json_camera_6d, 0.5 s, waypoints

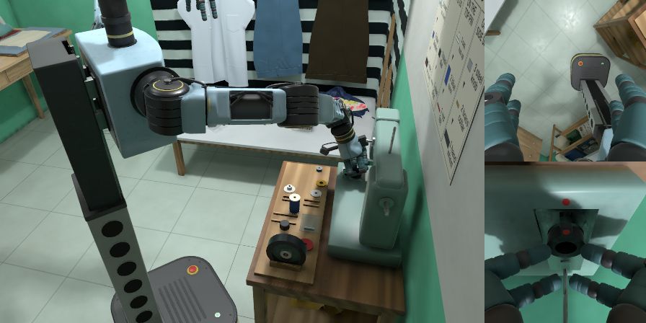R 375 33 1201, 49 77 42, 25 -58 77, 27, tips 19 -21 108, 19 23 109, -19 12 106, -19 -12 106. L -135 -495 1262, 5 80 59, 48 50 -72, 112, tips 19 66 131, 19 -66 131, -19 -66 131, -19 66 131. Base. Camera 819, -5 -80 -59
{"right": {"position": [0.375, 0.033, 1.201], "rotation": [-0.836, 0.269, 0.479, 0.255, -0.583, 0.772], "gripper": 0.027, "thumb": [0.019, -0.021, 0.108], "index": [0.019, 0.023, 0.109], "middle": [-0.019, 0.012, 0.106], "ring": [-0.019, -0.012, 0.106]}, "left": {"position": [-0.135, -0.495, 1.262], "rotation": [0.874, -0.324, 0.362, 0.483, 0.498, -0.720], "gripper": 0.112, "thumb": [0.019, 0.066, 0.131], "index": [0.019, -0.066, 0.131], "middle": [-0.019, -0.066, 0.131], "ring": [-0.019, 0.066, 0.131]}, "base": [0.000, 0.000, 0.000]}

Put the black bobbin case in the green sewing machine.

{"right": {"position": [0.375, 0.038, 1.205], "rotation": [-0.836, 0.268, 0.479, 0.255, -0.583, 0.771], "gripper": 0.012, "thumb": [0.019, -0.018, 0.107], "index": [0.019, 0.017, 0.106], "middle": [-0.019, 0.012, 0.106], "ring": [-0.019, -0.012, 0.106]}, "left": {"position": [-0.135, -0.495, 1.262], "rotation": [0.874, -0.326, 0.361, 0.483, 0.498, -0.720], "gripper": 0.112, "thumb": [0.019, 0.066, 0.131], "index": [0.019, -0.066, 0.131], "middle": [-0.019, -0.066, 0.131], "ring": [-0.019, 0.066, 0.131]}, "base": [0.000, 0.000, 0.000]}
